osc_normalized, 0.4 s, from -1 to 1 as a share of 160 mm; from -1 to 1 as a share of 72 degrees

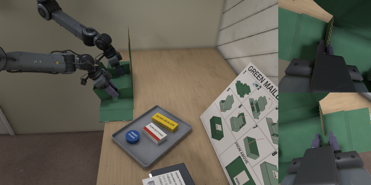R 439 -111 863, 57 1 -83, 1 -100 -1, 29. L 457 118 839, 36 5 -93, 15 -99 1, 6. Base. Camera 541 -924 1455, 1 80 -59, 100 -4 -3

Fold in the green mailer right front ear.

[0.116, -0.001, -0.092, 0.000, 0.000, 0.006, 0.65, -0.001, 0.000, -0.023, 0.001, 0.004, -0.001, 1.00, 0.000, 0.000, 0.000]
